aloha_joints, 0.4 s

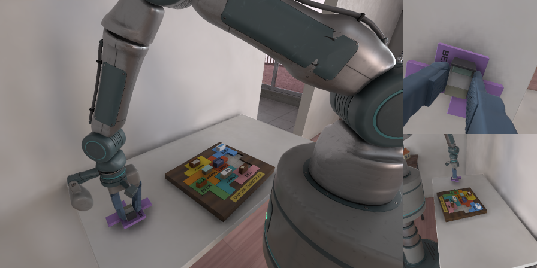R joints -20 56 100 0 24 45, 550 186 831, 0 0 -100, 42 91 0, 27. Torso joints 287. Base. Camera 141 442 1331, 43 -77 -48, -87 -49 0
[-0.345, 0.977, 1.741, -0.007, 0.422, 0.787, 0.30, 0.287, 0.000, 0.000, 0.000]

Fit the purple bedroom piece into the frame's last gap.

[-0.259, 0.840, 1.888, 0.006, 0.419, 0.855, 0.00, 0.287, 0.000, 0.000, 0.000]
